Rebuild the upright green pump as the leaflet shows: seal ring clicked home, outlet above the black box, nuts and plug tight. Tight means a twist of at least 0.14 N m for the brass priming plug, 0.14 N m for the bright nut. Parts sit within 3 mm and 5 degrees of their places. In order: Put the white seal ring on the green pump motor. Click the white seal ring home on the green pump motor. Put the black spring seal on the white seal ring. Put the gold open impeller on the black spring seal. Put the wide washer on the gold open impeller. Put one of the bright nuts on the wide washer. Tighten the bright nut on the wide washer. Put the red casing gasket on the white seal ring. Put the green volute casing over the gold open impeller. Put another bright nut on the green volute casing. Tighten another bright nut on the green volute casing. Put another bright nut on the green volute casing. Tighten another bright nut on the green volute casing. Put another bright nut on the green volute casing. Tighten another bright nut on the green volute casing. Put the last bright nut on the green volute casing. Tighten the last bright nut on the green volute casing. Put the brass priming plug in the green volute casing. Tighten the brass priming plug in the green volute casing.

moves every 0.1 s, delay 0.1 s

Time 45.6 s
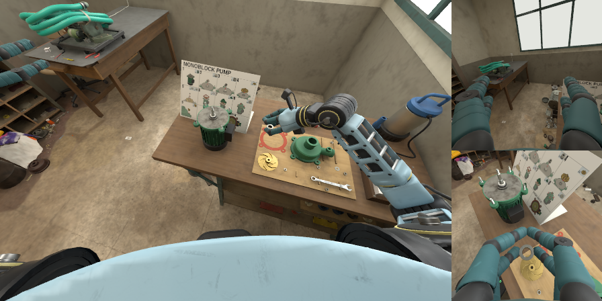C557 R537600348453572552574500567000t519494630i519507630m481518631r481481631e606590269 L388535331489507599599514510112t519566631i519434631m481434631r481566631e388590229

R435484531e445506556
R434488531e443502550
R435493531501499500500e442498544
R435497531e442495538
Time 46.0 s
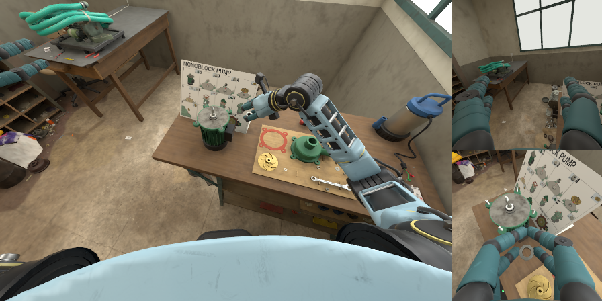C557 R517595359453572551574501567000t519494630i519507630m481518631r481481631e590591285 L388535331489507599599514510112t519566631i519434631m481434631r481566631e388590229

R438500530e445492533
R442502527e448490527
R450503524e454490521
R458503520
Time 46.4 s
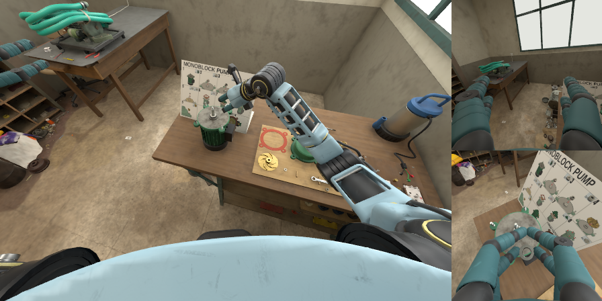C557 R500595368453572551574500568000t519494630i519507630m481518631r481481631e577590293 L388535331489507599599514510112t519566631i519434631m481434631r481566631e388590229

R467503515
R475502510
R485501506
hold
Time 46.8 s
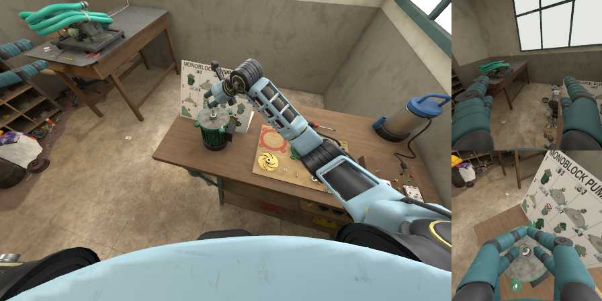C557 R488597374453572551574500568000t519494630i519507630m481518631r481481631e566586298 L388535331489507599599514510112t519566631i519434631m481434631r481566631e389590229

hold
hold
hold
hold
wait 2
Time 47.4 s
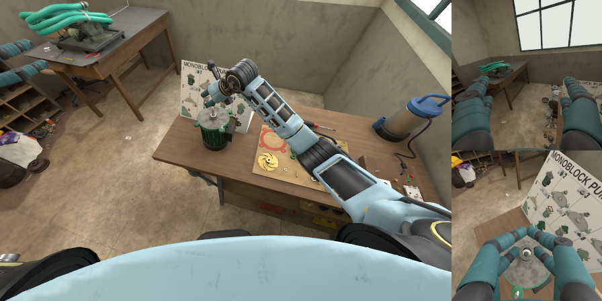C557 R487597375453571552574500568000t519494630i519507630m481518631r481481631e565586298 L388535331489507599599514510112t519566631i519434631m481434631r481566631e388590229

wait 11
R502506498
R501512498
R501518498
R501520498
R502518498
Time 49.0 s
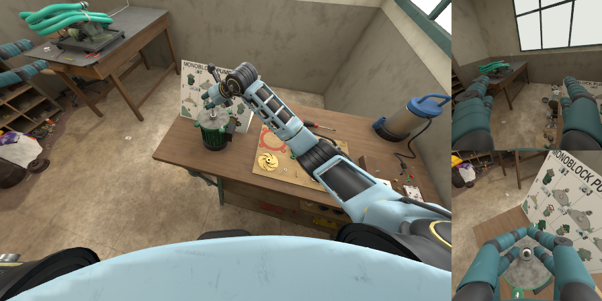C557 R487601375453572551574500568000t519494630i519507630m481518631r481481631e565588297 L388535331489507599599514510112t519566631i519434631m481434631r481566631e388590229

R502515499
R501512499
R501509499
R501507499
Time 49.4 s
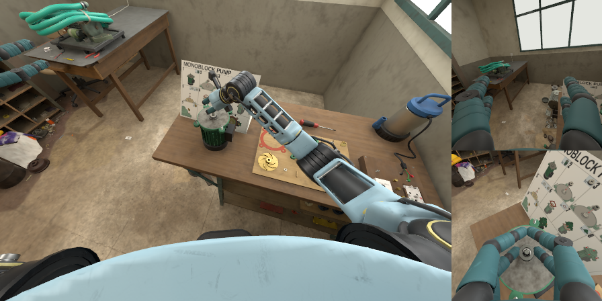C557 R487606374453571552574500568000t519494630i519507630m481518631r481481631e566589296 L388535331489507599599514510112t519566631i519434631m481434631r481566631e388590229

R501505499
R501505499
R501505498
R501505498
